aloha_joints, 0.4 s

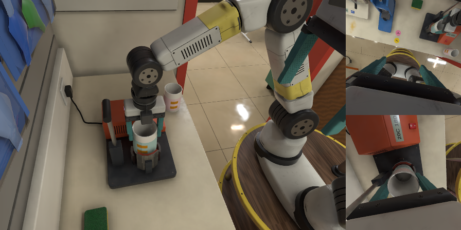R joints 7 22 8 96 -14 63 96, 592 -202 171, 0 0 -100, -100 0 0, 80. L joints -26 -3 11 76 -7 112 35, 355 31 511, 0 0 -100, 0 -100 0, 110. Camera 654 228 739, -22 -64 -73, -97 24 9
[-0.452, -0.045, 0.196, 1.322, -0.129, 1.958, 0.605, 1.00, 0.124, 0.384, 0.136, 1.669, -0.241, 1.099, 1.683, 0.72]

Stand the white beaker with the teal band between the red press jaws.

[-0.452, -0.045, 0.197, 1.322, -0.129, 1.958, 0.605, 1.00, 0.123, 0.441, 0.114, 1.748, -0.259, 0.961, 1.699, 0.68]
